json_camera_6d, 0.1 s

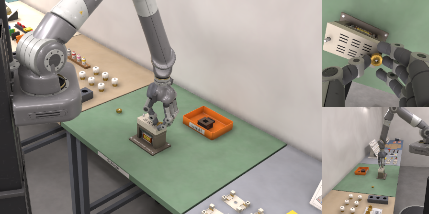R -3 57 1818, -4 85 52, 90 26 -36, 20, tips 0 -20 175, 30 12 176, 0 23 179, -30 13 176. Base. Camera 1123, 4 -85 -52
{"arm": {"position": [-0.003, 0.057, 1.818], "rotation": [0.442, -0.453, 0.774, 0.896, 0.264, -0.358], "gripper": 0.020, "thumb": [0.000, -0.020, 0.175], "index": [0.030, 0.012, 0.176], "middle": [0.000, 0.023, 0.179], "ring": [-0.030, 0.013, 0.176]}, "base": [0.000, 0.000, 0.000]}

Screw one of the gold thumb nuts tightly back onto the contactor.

{"arm": {"position": [-0.002, 0.056, 1.819], "rotation": [0.816, -0.273, 0.509, 0.576, 0.447, -0.684], "gripper": 0.005, "thumb": [0.000, -0.008, 0.171], "index": [0.030, 0.012, 0.176], "middle": [0.000, 0.010, 0.175], "ring": [-0.030, 0.013, 0.176]}, "base": [0.000, 0.000, 0.000]}
